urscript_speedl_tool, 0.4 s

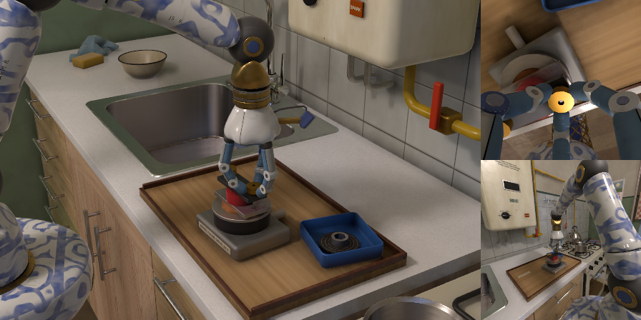R 13 524 970, 1 100 0, -43 0 -90, 21, tips 0 -18 146, 17 8 147, -16 10 146. Base. Camera 660, -1 44 90, 100 2 0

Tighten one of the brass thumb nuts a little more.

speedl(in_tool([0.000, 0.000, 0.000, 0.00, 0.00, -0.01]), a=5)
rq_move(204)
set_thumb([0.000, -0.020, 0.004])
set_index([0.026, 0.009, 0.004])
set_middle([-0.017, 0.016, 0.005])
set_base([0.000, 0.000, 0.000])
